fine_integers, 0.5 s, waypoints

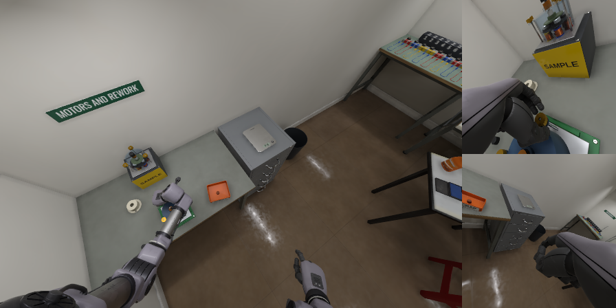R 231 -251 246, 0 -1 -100, 100 0 0, 0, tips 32 78 94, 26 110 121, 5 41 64, -11 37 59, -27 36 54. L 338 438 104, 1 0 -100, 22 -97 1, 31, tips 15 -24 124, 23 -70 125, 5 -70 125, -11 -40 66, -27 -38 59. Base. Camera 223 21 1018, 47 15 -87, 31 -95 0
23085,-25121,24592,22169,22226,-106,0,3246,7819,9428,2642,10971,12129,500,4063,6387,-1122,3743,5869,-2686,3625,5427,33795,43826,10358,31163,3506,152,3132,1466,-2374,12424,2253,-6983,12521,500,-7029,12517,-1131,-4000,6550,-2709,-3781,5904,0,0,0

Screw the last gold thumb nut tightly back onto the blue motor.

23118,-25097,24591,22174,22237,-98,0,3241,7814,9425,2680,10981,12126,500,4013,6408,-1109,3790,5840,-2659,3633,5419,33777,43917,10436,25568,18256,-45,3115,1466,-2392,12423,2270,-6963,12518,500,-7023,12521,-1145,-3983,6548,-2747,-3819,5834,-4,-3,0
